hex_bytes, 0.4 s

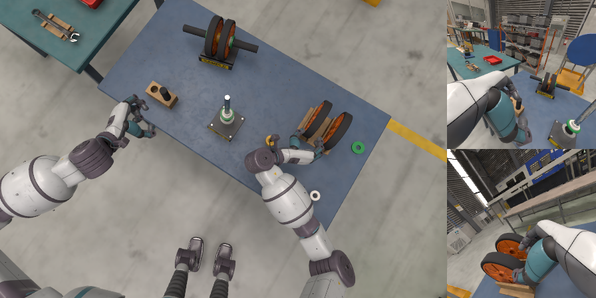R 320 1006 233, 48 50 72, 84 0 -55, 50, tips 22 23 153, 30 93 154, 6 94 154. L -254 854 265, 57 80 21, 35 0 -94, 29, tips 24 -24 133, 24 -92 135, 8 -54 93. Camera 1154, -1 98 18, 100 1 0

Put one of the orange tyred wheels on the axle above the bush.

7FC7D69C780080080095B800800800800800800800800800800800800800800800BF9800800800800800800800800800
